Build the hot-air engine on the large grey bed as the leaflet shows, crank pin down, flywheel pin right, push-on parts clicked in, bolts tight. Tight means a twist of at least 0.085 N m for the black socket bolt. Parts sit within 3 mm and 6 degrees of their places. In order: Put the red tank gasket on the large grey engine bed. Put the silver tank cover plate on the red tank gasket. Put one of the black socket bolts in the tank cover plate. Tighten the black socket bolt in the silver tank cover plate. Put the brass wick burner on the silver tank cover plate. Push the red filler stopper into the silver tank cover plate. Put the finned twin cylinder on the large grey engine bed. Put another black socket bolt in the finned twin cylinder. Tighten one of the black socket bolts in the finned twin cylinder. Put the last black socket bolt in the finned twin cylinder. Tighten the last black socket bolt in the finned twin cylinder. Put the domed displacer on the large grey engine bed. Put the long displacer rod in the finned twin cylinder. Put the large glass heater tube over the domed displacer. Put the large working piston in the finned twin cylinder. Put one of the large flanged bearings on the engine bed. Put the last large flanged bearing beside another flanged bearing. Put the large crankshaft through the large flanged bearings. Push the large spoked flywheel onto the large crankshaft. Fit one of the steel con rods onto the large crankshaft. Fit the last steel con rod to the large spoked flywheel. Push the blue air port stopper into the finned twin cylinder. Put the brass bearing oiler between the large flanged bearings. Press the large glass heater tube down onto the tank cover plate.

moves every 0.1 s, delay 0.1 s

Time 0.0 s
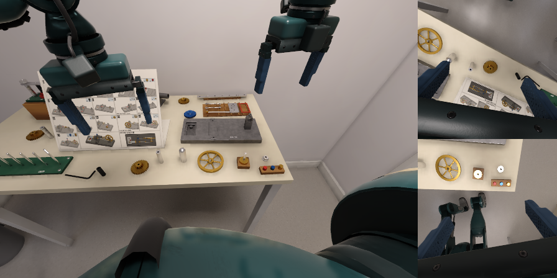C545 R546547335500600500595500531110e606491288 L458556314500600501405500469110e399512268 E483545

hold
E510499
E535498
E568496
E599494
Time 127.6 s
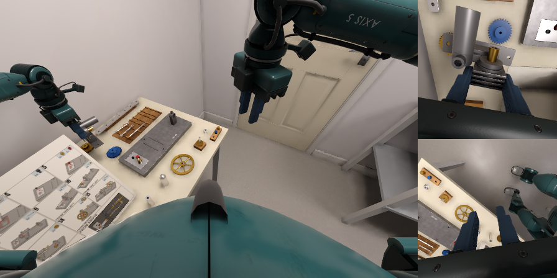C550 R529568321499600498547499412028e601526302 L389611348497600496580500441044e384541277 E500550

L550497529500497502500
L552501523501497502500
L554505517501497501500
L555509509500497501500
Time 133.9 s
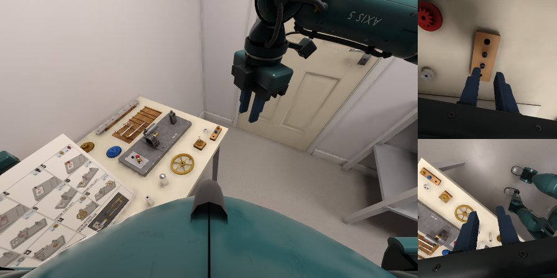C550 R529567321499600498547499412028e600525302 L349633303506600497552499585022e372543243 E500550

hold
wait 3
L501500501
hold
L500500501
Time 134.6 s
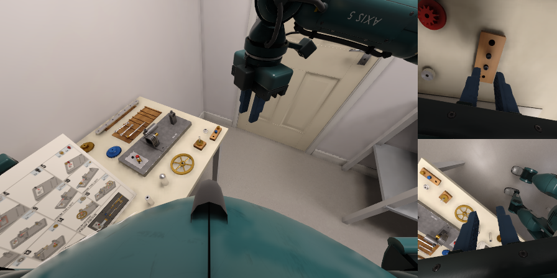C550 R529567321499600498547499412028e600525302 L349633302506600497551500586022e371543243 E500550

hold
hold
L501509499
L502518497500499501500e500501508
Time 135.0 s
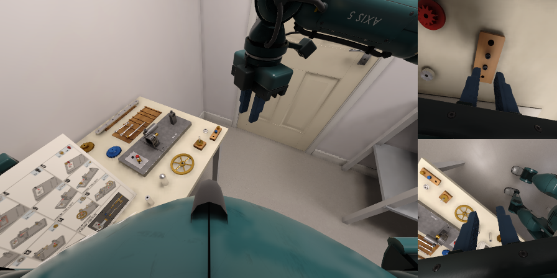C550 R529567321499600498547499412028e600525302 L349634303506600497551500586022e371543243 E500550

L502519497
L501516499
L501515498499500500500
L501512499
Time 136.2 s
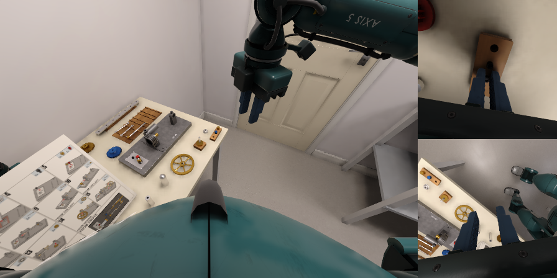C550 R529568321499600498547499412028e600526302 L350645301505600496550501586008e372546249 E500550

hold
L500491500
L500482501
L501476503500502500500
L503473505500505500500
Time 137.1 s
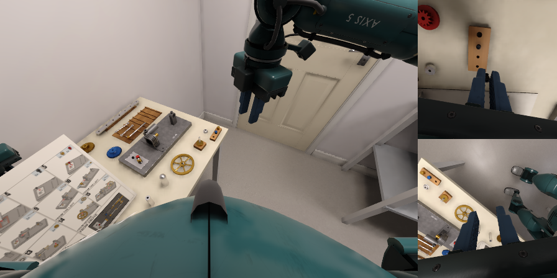C550 R529568321499600498547499412028e600526302 L353622307504600497563500578008e371542242 E500550

L520448522500517500500
L524451524500518500500
L529455526500518500500
L533458527500518500500
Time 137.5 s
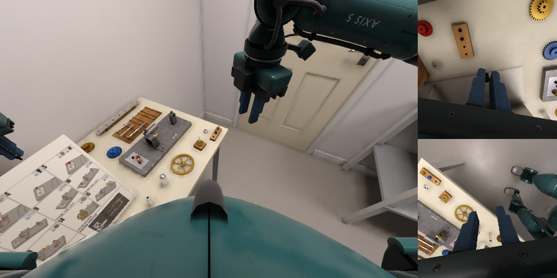C550 R529568321499600498547499412028e600526302 L362599317503600496581500559008e371540244 E500550

Re500501500 L538462528500519500500e505491527
L541468529500520500500
L545473529501520500500
L548480528500520500500
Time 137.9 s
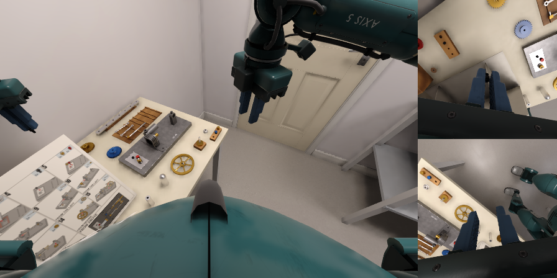C550 R529568321499600498547499412028e600526302 L380583330501600496595500532008e374537256 E500550

L550486528500521500500
L552493528500522500500
L553501526500521500500
L554507525500521500500
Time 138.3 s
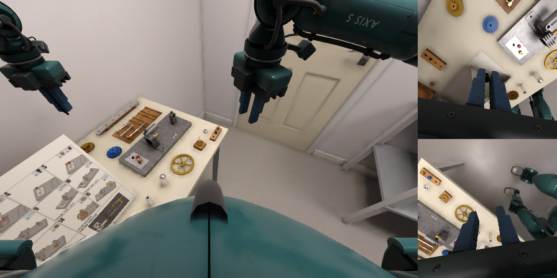C550 R529568321499600498547499412028e600526302 L402578342499600496600501500008e380534271 E500550

L553515523500522500500e524498533
L551521520500522500500e525502531
L550528517500521500500e525508528
L547534514500520500500
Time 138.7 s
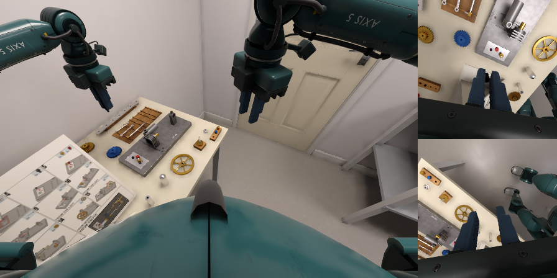C550 R529568321499600498547499412028e600526302 L426586352497600495594501467008e391534287 E500550

L543540511500521500500
L539544507500521499500
L534548504500519499500
L530550501500518500500
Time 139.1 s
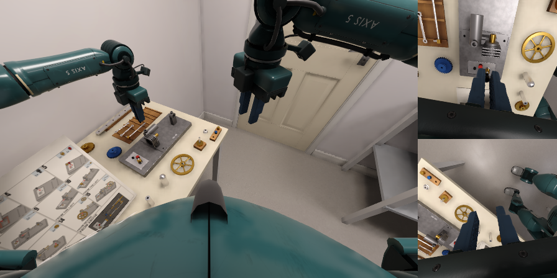C550 R529568321499600498547499412028e600526302 L445604357496600496579501439008e402541297 E500550

L526543498500518500500
L520528496500515500500
L511492497499509500500
L503455500
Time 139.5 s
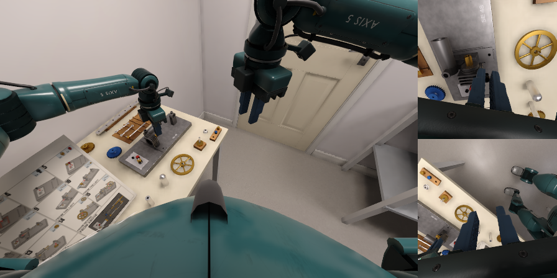C550 R529568321499600498547499412028e600526302 L455620355494600496562500422008e410549301 E500550

L500439501
L500445499500500500500
L500481499
L500520500
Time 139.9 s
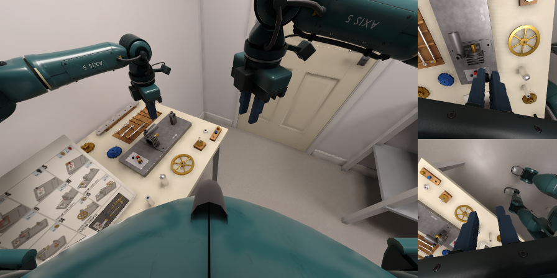C550 R529568321499600498547499412028e600526302 L455597356495600497561501421008e409540302 E500550

L500547500
L500557500e505523501
L499558500e507522502
L500553500e508523501
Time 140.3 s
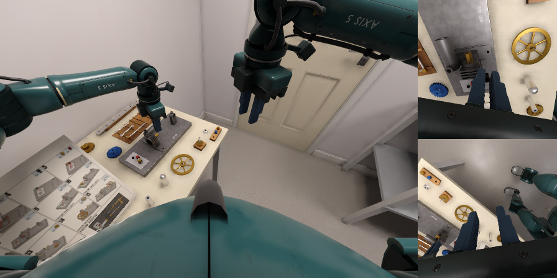C550 R529568321499600498547499412028e600526302 L455617356494600495561500421008e410547302 E500550

L500543500
L500531500
L500522500
L500515500
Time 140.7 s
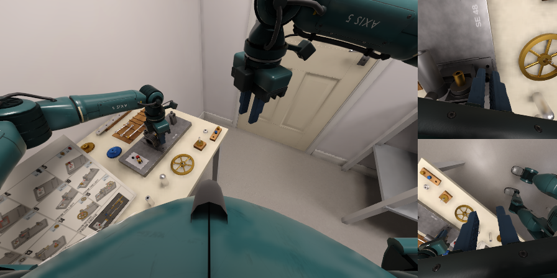C550 R529568321499600498547499412028e600526302 L455635356494600496561500421008e414555302 E500550

L500508499
hold
hold
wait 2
L500503500
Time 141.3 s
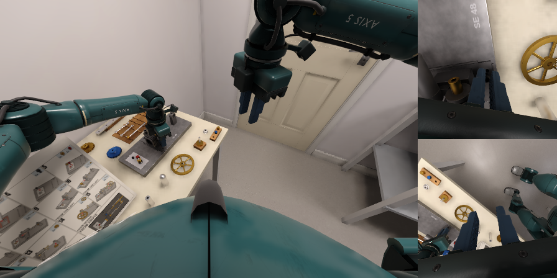C550 R529568321499600498547499412028e600526302 L455638356494600496561500421008e415558302 E500550

L501507500500500501500
L501507500
L500506500
L500505500
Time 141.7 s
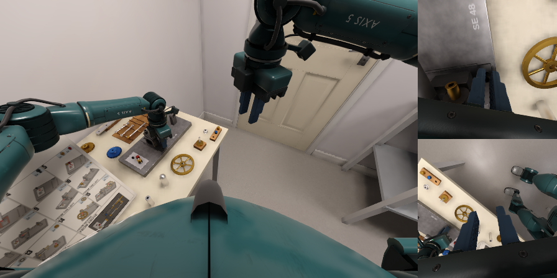C550 R529568321499600498547499412028e600526302 L455640356493600496561501421008e416559302 E500550

L500505500
hold
hold
hold
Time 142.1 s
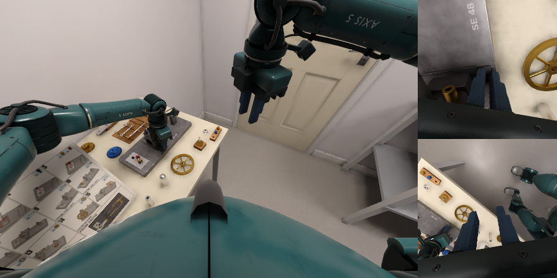C550 R529568321499600498547499412028e600526302 L455642356493600496561501421008e416560302 E500550

L501501499500525500500
L501501498500550500500
L501502498500558500500
L500502498500557500500
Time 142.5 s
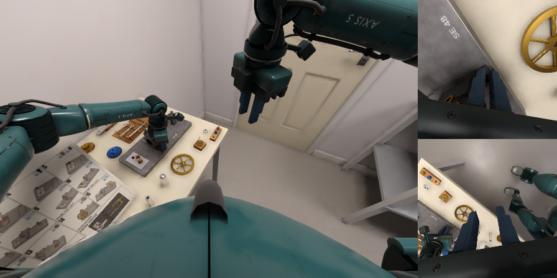C550 R529568321499600498547499412028e600526302 L456642355492600499517501401008e416559302 E500550

L499502498499558500500
L499501498499558500500
L498501499499558500500
L498501500499551500510
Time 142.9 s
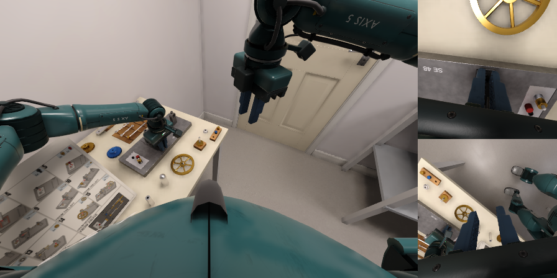C550 R529568321499600498547499412028e600526302 L455642354493600505434499425008e412557301 E500550

L500501501500509500505
L502502501500464500500e507500504
L503501502500445500500
L501500503500442500500
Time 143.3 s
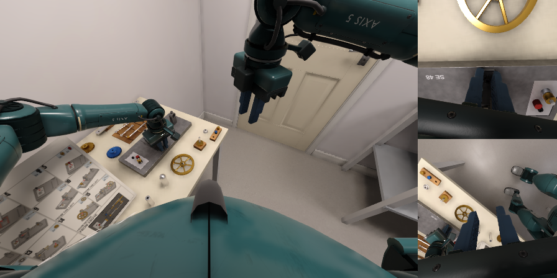C550 R529568321499600498547499412028e600526302 L456642354493600505439499421013e412557301 E500550

L501501503501442500500
L500501503501441500500
L500501503501441500500
L499501502501450500487
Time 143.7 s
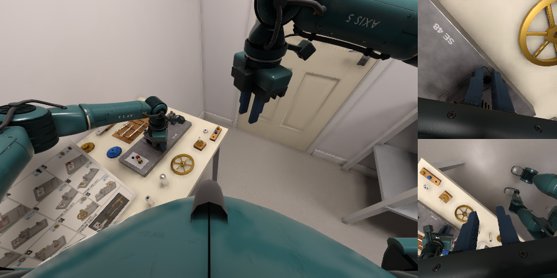C550 R529568321499600498547499412028e600526302 L456642355492600499525501403013e416559302 E500550

L499501500500492500500
L500500499500536500500
L500500498500555500500
L500500498499559500500
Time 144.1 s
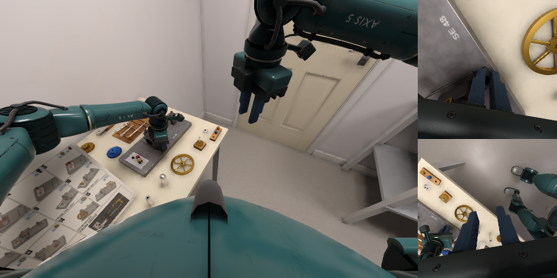C550 R529568321499600498547499412028e600526302 L456643355492600499518501402008e416560302 E500550

L499500498499559500500
L498500498500558500500
L498500499500559500500
L498500500499551500510e495494499
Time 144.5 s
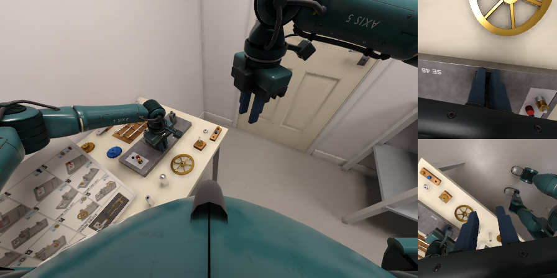C550 R529568321499600498547499412028e600526302 L455643354493600505434499425008e412558301 E500550

L500500502500508500505
L502501502500464500500
L502500502500445500500
L502500502500442500500
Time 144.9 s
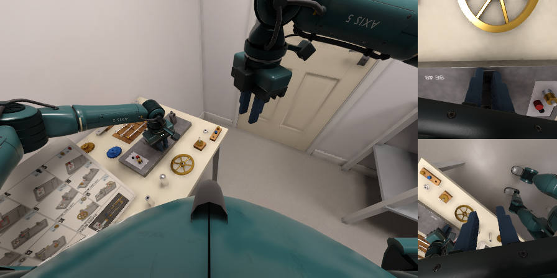C550 R529568321499600498547499412028e600526302 L455643354493600504439499420013e412557301 E500550

L501500503501442500500
L500500503501442501500
L499500502501442500500
L499500502501449500486
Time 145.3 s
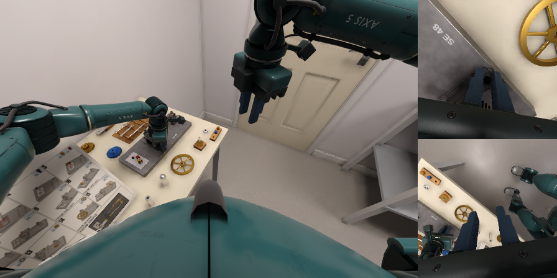C550 R529568321499600498547499412028e600526302 L456643355492600499524501403013e416560302 E500550

L499500501500491500500
L501500498500536500500e498495501
L501500498500555500500
L500500498499558500500
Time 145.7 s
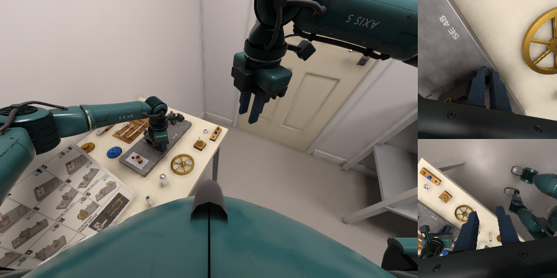C550 R529568321499600498547499412028e600526302 L456643355492600499517501401008e416560302 E500550

L499500498499559500500
L499500498499559500500
L498500499499558500500
L498500500499550500510
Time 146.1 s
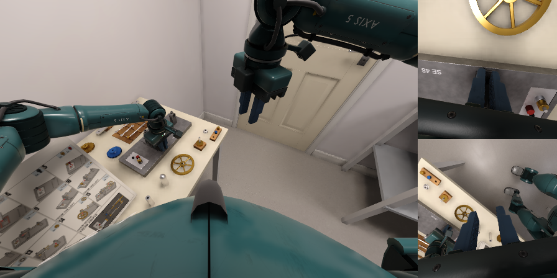C550 R529568321499600498547499412028e600526302 L455643354493600505434499425008e413558301 E500550

L500500501500509500505
L502500501500465500500
L502500502500445500500e509503504
L501500503501441500500
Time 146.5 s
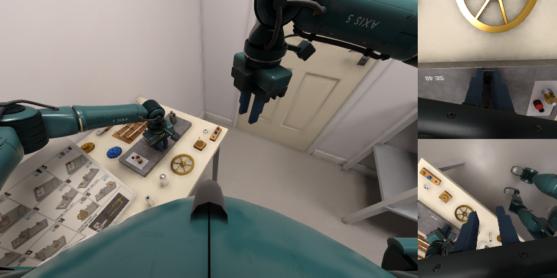C550 R529568321499600498547499412028e600526302 L455643354493600504439499421013e412558301 E500550

L501500503501441500500
L500500503501441500500
L500500503501442500500
L500501502500450500486
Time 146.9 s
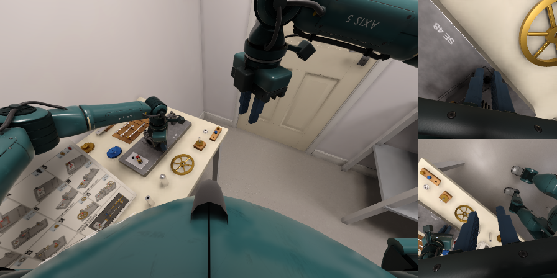C550 R529568321499600498547499412028e600526302 L456643355492600499525501403013e416560302 E500550

L500500500500492500500
L500500498500536500500
L500500498500555500500
L499500498500558500500e494492500
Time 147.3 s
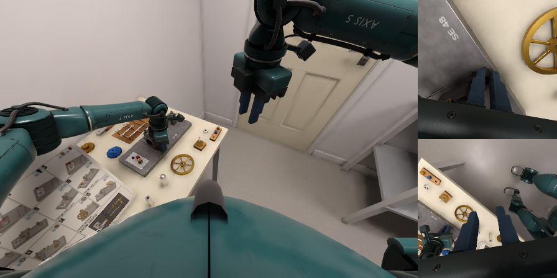C550 R529568321499600498547499412028e600526302 L456643355492600499517500401009e416560302 E500550

L499500498500558500500
L498500498499559500500
L497500499499559500500
L498500500500550500510
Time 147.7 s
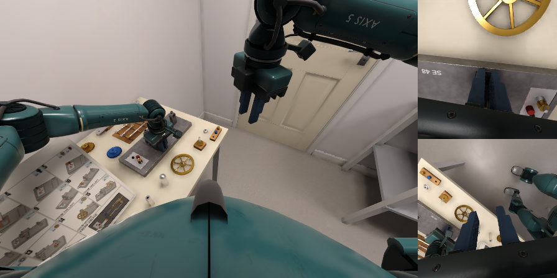C550 R529568321499600498547499412028e600526302 L456643353494600505434499425009e413557301 E500550

L499500502500509500505
L501500503500464500500
L503500502500445500500
L502500502501442501500
